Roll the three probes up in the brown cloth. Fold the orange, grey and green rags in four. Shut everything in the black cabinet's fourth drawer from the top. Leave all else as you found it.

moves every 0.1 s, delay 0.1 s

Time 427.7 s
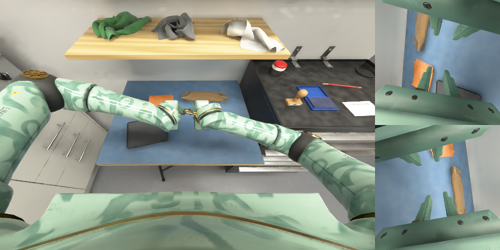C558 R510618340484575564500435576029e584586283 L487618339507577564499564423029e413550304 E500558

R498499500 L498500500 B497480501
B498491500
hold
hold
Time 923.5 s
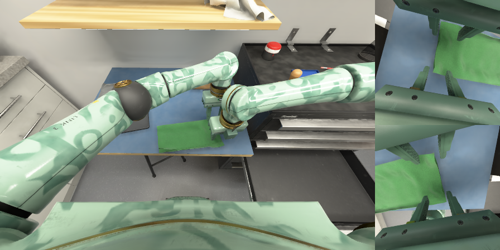C558 R532611304497600506599502516044e602536295 L529611327501598480401498485041e467553300 E500558

R501506499 L500506497499499501500
R501508499 L501508497
R501509499 L500508498499500501500
R500509499501500500500 L500507499
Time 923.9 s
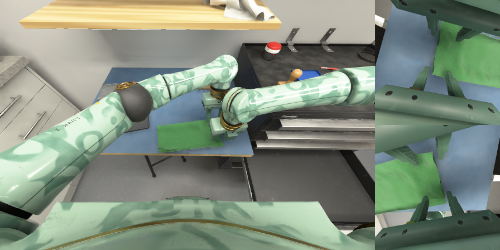C558 R533613304496600506599503515044e603538294 L528613326500598480401497485041e467555299 E500558

R500507499 L500505499
R500505500 L500504499
hold
L500500500
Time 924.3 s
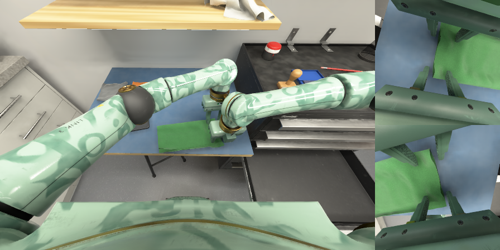C558 R533616304496600507599503515044e603540294 L528616326499598479401496485041e468556298 E500558

hold
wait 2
R500500499 L500501500
R500501499
R500502499 L500502499
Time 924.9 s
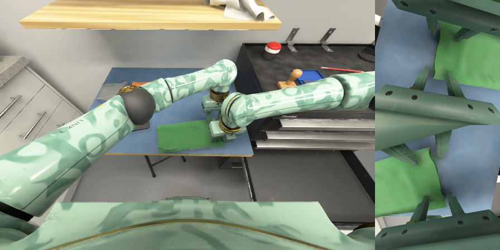C558 R533617304496600507599503515044e603540294 L529616326499598479401496485041e469556298 E500558

R500502500 L500502499
R500502500 L499502499
R500502499 L500502500
L500502500
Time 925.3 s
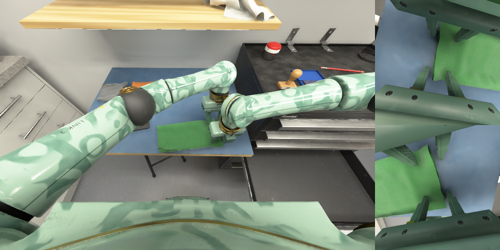C558 R533618304496600507599503515044e603541294 L528617326499598479401496485041e469557298 E500558

L500502500
L500503500
R500502500
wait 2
L499502500500500500496
L498502500
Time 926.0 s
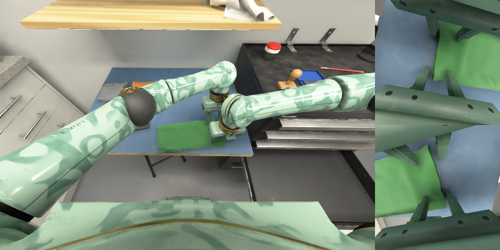C558 R533618304496600507599503515044e603541294 L529617326499598479401496485041e469557298 E500558

L498502499500500500494
L497502499
L497502499499500500495
L496502499
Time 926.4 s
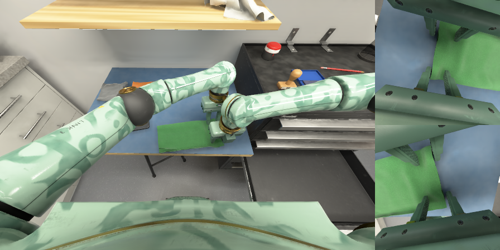C558 R533618304496600507599503515044e603541294 L528617326499598479401496485031e468557298 E500558

L497502499500500500495
L496502499
L497502499500500500496
L496502499
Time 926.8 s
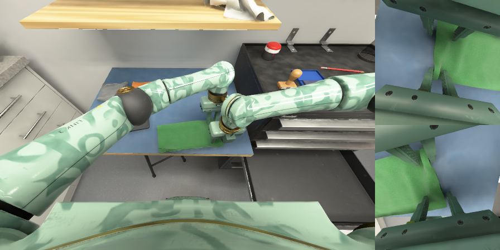C558 R533618304496600507599503515044e603541294 L527617326499598479401496485021e467557299 E500558

L497502499499500501497
L497502499
L498502499500500500497
L497502499
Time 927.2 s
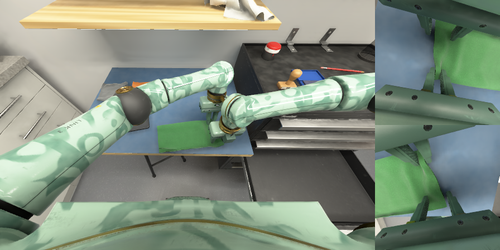C558 R533618304496600507599503515044e603541294 L526617326498598479401495485014e466557299 E500558

L497502499500500500494
L496502499499500501494
L496502499499499500495
L497502500500499500495
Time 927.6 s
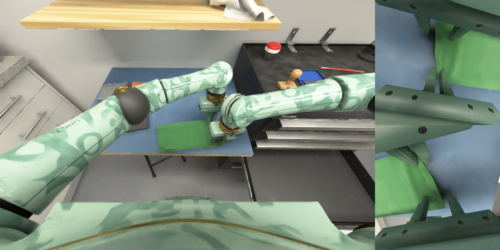C558 R533618304496600507599503515044e603541294 L525617326498598479401495485011e465557299 E500558

L498503500500500500495
hold
L498502500
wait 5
L499499499499500500500
L498498498498500499500
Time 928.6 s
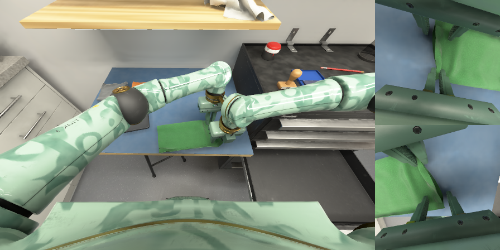C558 R533618304496600507599503515044e603541294 L524617326499598479401495485010e464558300 E500558

L498495497497500498500
L498492496495500497500
L499490496494500497500
L499491496494500497500
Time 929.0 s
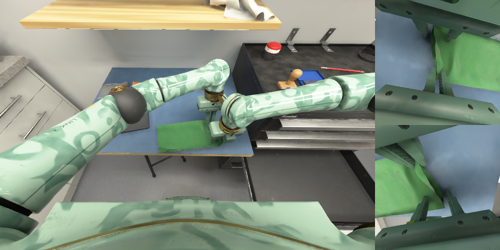C558 R533618304496600507599503515044e603541294 L524615324501597474401497485010e462558300 E500558

L499492496495500498500
L499494497496500499500
hold
L501499499499500500500
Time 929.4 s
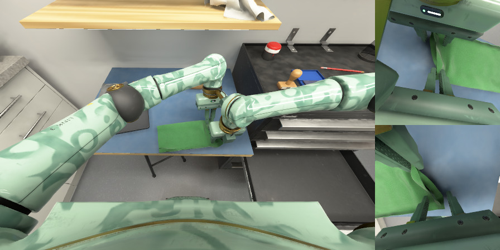C558 R533618304496600507599503515044e603541294 L523612323504594467401499485010e461557301 E500558

hold
hold
hold
R499502499500500500495
R498502499
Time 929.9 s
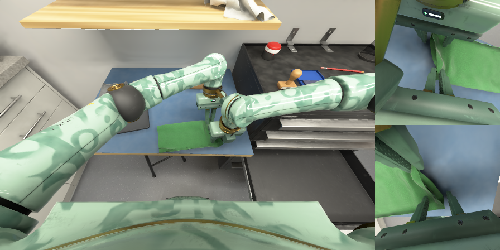C558 R533618304496600507599503515044e603541294 L524612323504594466401499485010e462557301 E500558

R498501499499500500491
R498501499
R498501499500500499494
R497501499
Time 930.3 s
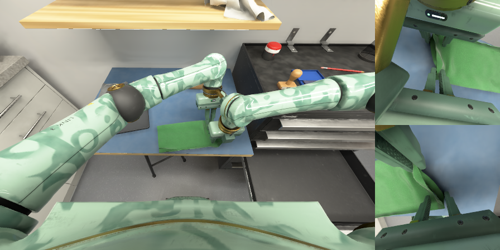C558 R532617304495600506599504515029e603541294 L524612323504594466401499485010e462557301 E500558

R497502499500501500495
R497501499
R497501499500500500497
hold
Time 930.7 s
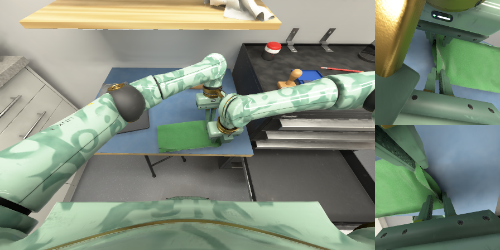C558 R530617304496600506599504514021e601541295 L524612323504594466401499485010e462557301 E500558

R497501499500500500496
hold
R497502499500500500495
R497501499
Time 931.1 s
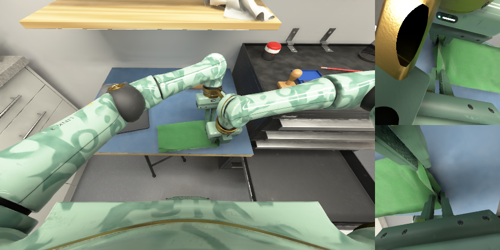C558 R530617304496600506599503515013e601541296 L524612323504594466401499485010e462557301 E500558

R497501499500500500494
R497502499500500500494
R497502499
R498501499
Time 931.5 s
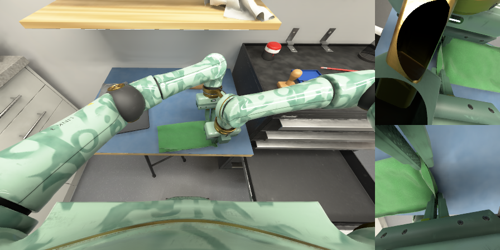C558 R528617303496600506599503515005e599541296 L524612323504594466401499485010e462557301 E500558

hold
hold
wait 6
R498499500 L499498500501500499500
R497495500501501499500 L498496501502499499500
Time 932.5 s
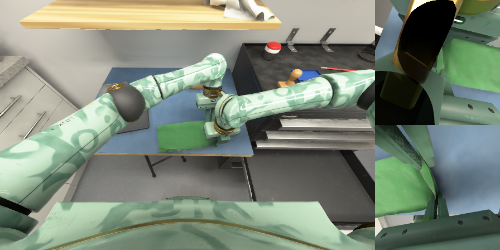C558 R528617303496600506599503515005e599541296 L524612323504594466401499485010e462557301 E500558

R496491499501501497500 L496494501502499498500
R496488499501500496500 L495493501503500497500
R494487499501500496500 L494493500503500497500
R493488499502500496500 L494494500503500497500
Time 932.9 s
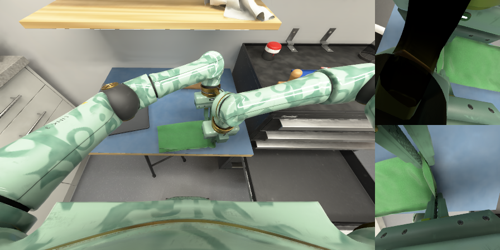C558 R527614303499600507599500514004e596538298 L522610323507595470401503485010e457557302 E500558

R492489498502500496500 L494494500503500497500
R491489498501500496500 L493494499503500497500
R491489498501500496500 L492494499502500497500
R491490498501500496500 L491494499502500497500
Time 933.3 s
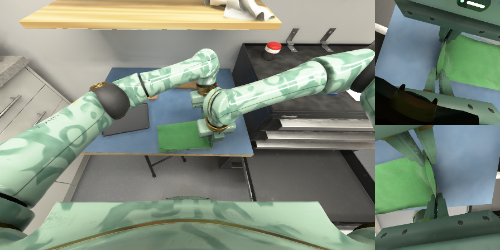C558 R523609303505599509599494514004e589532302 L520607323511596474401508485010e450557303 E500558

R490491497501500496500 L491493499502500498500
R489491497501500497500 L490493499502500498500
R489492498500500497500 L489493499502500497500
R489493498500500497500 L489494498502499497500
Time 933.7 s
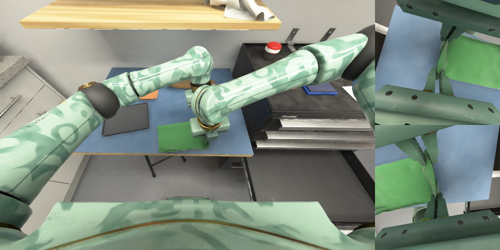C558 R519605302510599511598488514004e581527304 L516605323515596477402512485010e443557304 E500558

R490494498 L491495498501499498500
R493495499501500499500 L494496499501500499500
R497498499500500499500 L497498499
R499499499 L499499499
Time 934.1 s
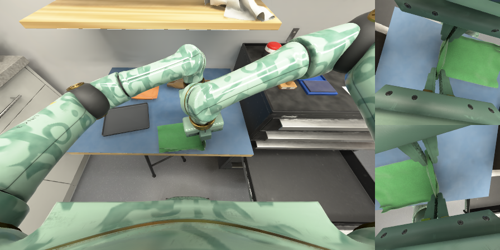C558 R515603301513598511598485514004e575524305 L512602323518596480402515485010e437558303 E500558

hold
hold
R497498499 L497497499500500499500
R494495499500500499500 L494495499500500498500
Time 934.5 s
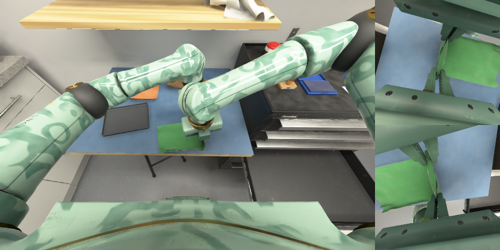C558 R515603301514598511598485514004e574524305 L512602322518596480402515485010e437558303 E500558

R490493498501499497500 L490493499500500497500
R487492498501499497500 L487493498500500497500
R486493498500500497500 L485494498501500497500
R485495498500500497500 L485496498501501497500
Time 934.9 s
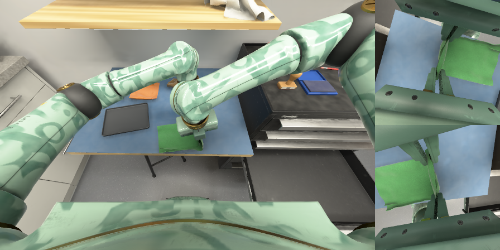C558 R511600301517598512597482515004e568521306 L508600322522596480403519485010e431558303 E500558

R484497498501500497500 L485498498
R484499498501500498500 L485499498500500498500
R484499498500500498500e481502500 L484499498500500498500
R484499497500500498500 L484499498500500498500
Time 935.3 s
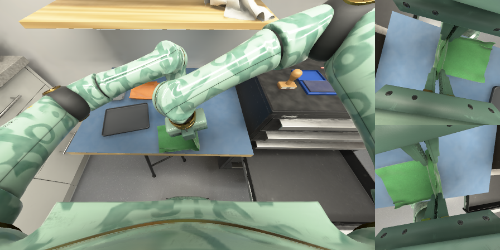C558 R504599300521597512596478515004e559519306 L501599321525595481404523486010e423559301 E500558

R484501497 L484501498500500498500
R485502498501500499500 L484503498
R486505498501500498500 L485505498500500499500
R486507498 L486506498500500498500
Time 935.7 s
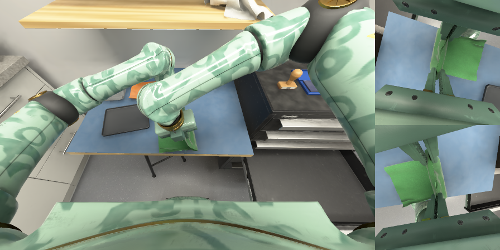C558 R498599300523596512596475514004e551520305 L494599321528594481404526486010e416560299 E500558

R485508497500499499500 L486508498
R486508498500499499500 L486508498500500499500
R487508498500500499500 L486509498500500499500
R487509498 L487509498
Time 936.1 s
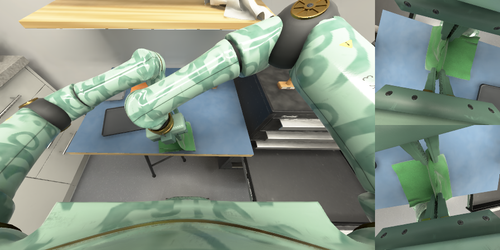C558 R491603299526596513595473515004e543522304 L488602320530594481405528486010e410563295 E500558

R486509498501500499500 L487510498501500499500
R487510498 L487510498
R487510498 L487510498500500499500
R488511498500500500500 L488511499
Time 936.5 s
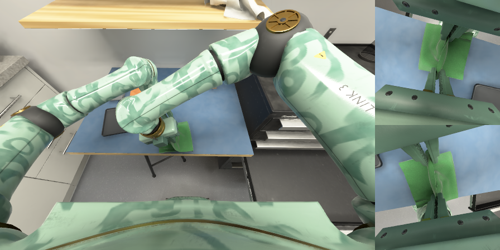C558 R486607298527595513595471515004e536525303 L483607319531593482405529486010e405566291 E500558

R488511498 L488511499
R489510498e491514497 L489510498
R491508498 L491509498
R493506499 L494507499
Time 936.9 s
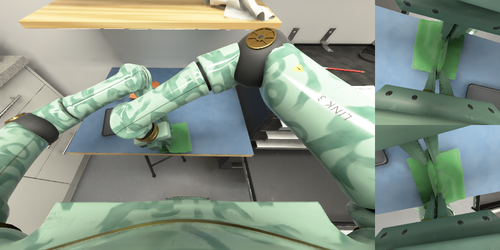C558 R481612298528595513594471515004e531531301 L478612319532593482406530486010e401568288 E500558

R496504499
R499501499
hold
hold
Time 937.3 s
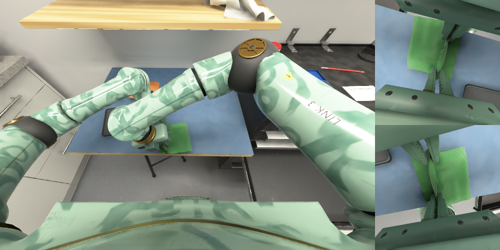C558 R479614298527595513595471515004e529533300 L476614319532593482406530486010e400569287 E500558

L499500500500500500504
R499500499500500500505 L499500500500500500490
R498500499500500501500 L498499499500500501509
R497500499500500501509 L498499499500500501506
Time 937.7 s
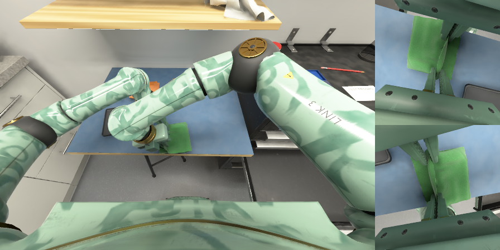C558 R479614298527595513595471515005e529533301 L476614319532593482406530486010e400569287 E500558

R497500500500500501500 L498499499500499501500
R497500500500500501505 L498500499500499501504
R497500499499500501500 L498499499501500502500
R497500499499500501504 L498499499501500502504
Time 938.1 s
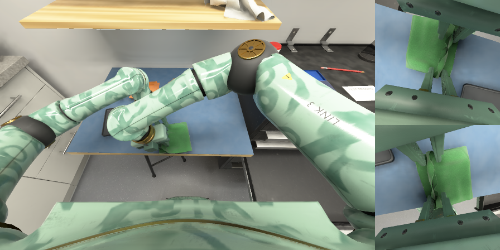C558 R478614298526596513595472515019e529533300 L475614319531593482405528485020e400569287 E500558

R497500499499501502500 L497499499501500502500
R497500499499501502503 L497500499500500502500
R498500499 L497500500500500502500
R498500499499500501500
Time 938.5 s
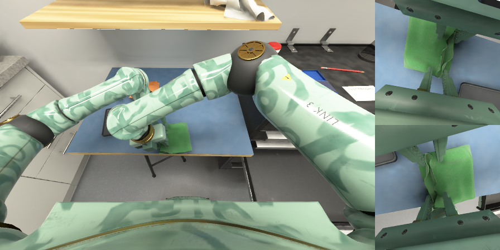C558 R476614297524596511596475514026e529534301 L474613318528595483404525485024e399568287 E500558

L499499499
L500499499500500500503
hold
hold
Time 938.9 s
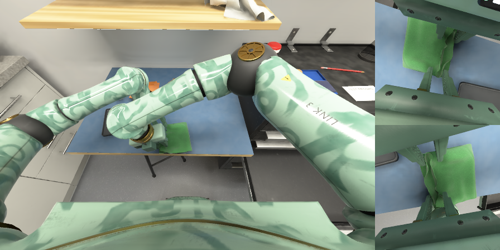C558 R476614297523597510596476514026e529534301 L473613318527595483404524485027e399567287 E500558

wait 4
L501500499
hold
hold
hold
R498500499500500502500 L498500500501500502500
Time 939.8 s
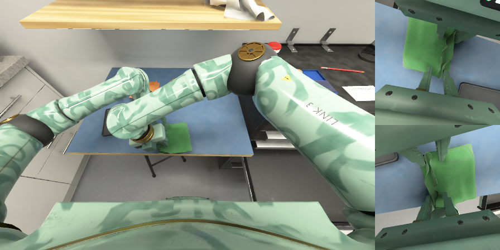C558 R476614297523597510596476514026e529534301 L473613318527595483404524485027e399568287 E500558

R496501498500500504500 L495501500501500504500
R494501497499500507500 L493502500500500507500
R492501496499500508500 L491502499500500508500
R491501496499500508500 L490501499500500508500
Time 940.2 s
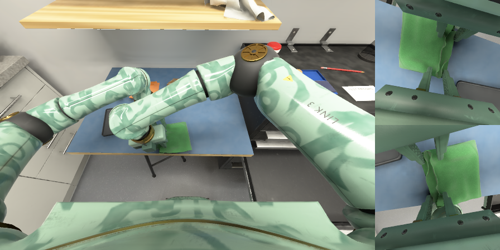C558 R474615296516598509597483515026e531535301 L471614318520597483403518486027e400566288 E500558

R491501496499500506497 L490501499499500507500
R491500496500499505500 L490501499499500505500
R491500497500500504500 L489501499500500504497
R492500497499500504500 L490500498500500504500
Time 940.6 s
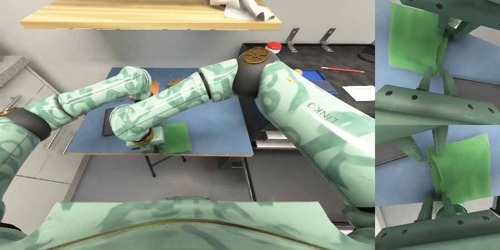C558 R470615295507599509598491515023e533537302 L466615318511598483401509485025e400564289 E500558

R493500497499500504500 L491500498499500504500
R495500498500500503500 L494500499499500503500
R497499499500500502500 L497499499500500502500
R499497499 L499497499500500501500
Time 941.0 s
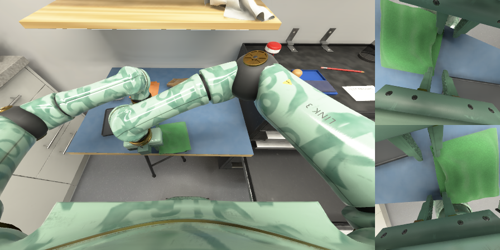C558 R467615294503600508599496515023e533539302 L463615318507598482401504485023e399562289 E500558

R500496500 L499496499
R500494500 L500494500
R500492500 L500493500499500500500
R500491500 L500491499
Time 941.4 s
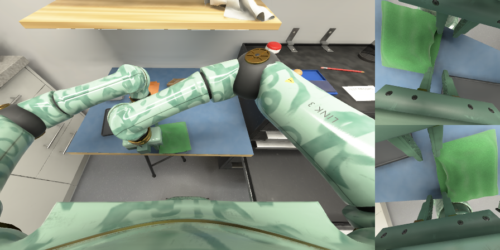C558 R467613294502600508599497515023e533538302 L463613318506598482401504485024e398561290 E500558

R500490500500500500503 L500490499500500500503
R500489500 L500489499
R500488500 L500489499499500500500
R500490500 L500490499
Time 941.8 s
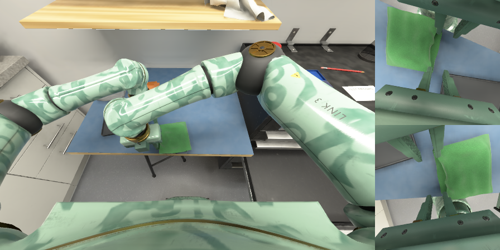C558 R467609294502600508599497515026e534535302 L463609317506598481401504485027e398559290 E500558

R500492500 L500493500
L500496500
hold
hold
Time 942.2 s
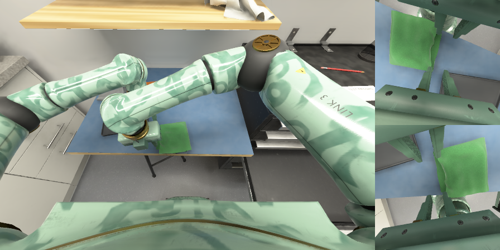C558 R467606295502600508599497515026e534533302 L463607317506598480401503485027e398557291 E500558

R506500501500500501500 L506499500500500501500
R512499502500500501505 L512499501499500501505
R520500504500500502500 L520500503499500502500
R525500506500500503504 L525500504499500503503
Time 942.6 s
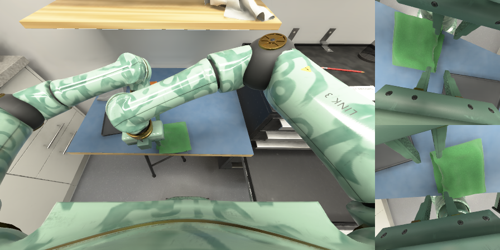C558 R470606295501600508599498515031e537533303 L466607318505598479401502485032e400556293 E500558

R527501506500500503500 L526500504499500503500
R527501505500500502503e532504506 L526500504499500502503
R527501506500500502500 L526501504499500502500
R528501506500500502503 L526501504500500502500
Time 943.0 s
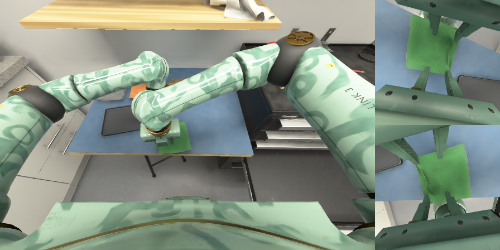C558 R481607298497600508599502515038e550533306 L477607320501597478401498485038e411555299 E500558

R529502506500500502500 L526501503500500502500
R528502505500500502503 L525501503500500502504
R527503505499500502500 L525502503500500503500
R525504504499500502500 L523504503
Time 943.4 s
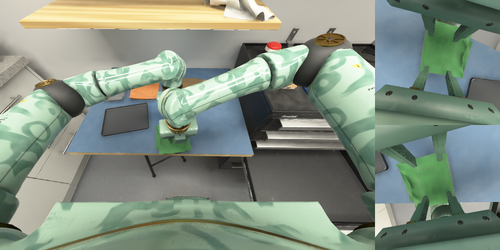C558 R493608300493599508599506515044e564534307 L488608322498597477401494485042e423555303 E500558

R518506503500500502500 L517507502500500501500
R511508501 L510509501500500501500
R504506500 L505506500
hold
